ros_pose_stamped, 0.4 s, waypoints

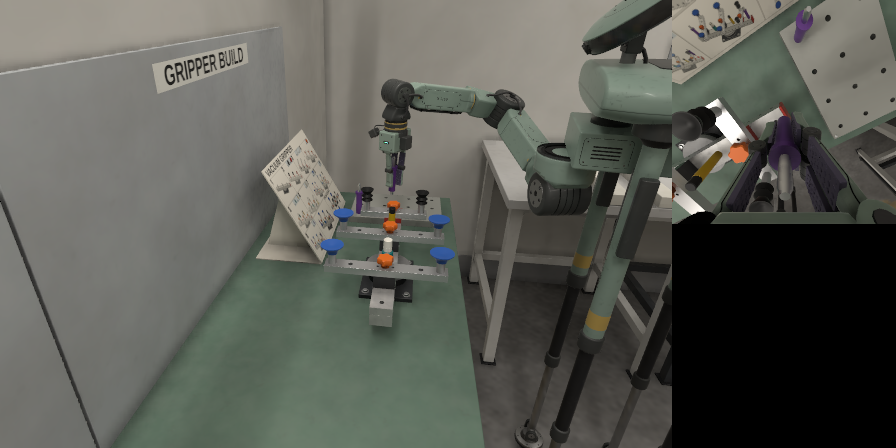R 652 -77 185, 1 -1 -100, -35 -94 0, 18. Base. Camera 389 1102 644, 31 -84 -45, -94 -35 -1
pose: {position: {x: 0.6521, y: -0.0765, z: 0.1846}, orientation: {x: 0.984, y: -0.179, z: 0.005, w: 0.003}}
gripper: {position: 0.0178}
base: {forward: 0.0000, left: 0.0000, turn_left: 0.000}

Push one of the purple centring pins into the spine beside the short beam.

pose: {position: {x: 0.6374, y: -0.0542, z: 0.1582}, orientation: {x: 0.985, y: -0.171, z: 0.000, w: -0.001}}
gripper: {position: 0.0007}
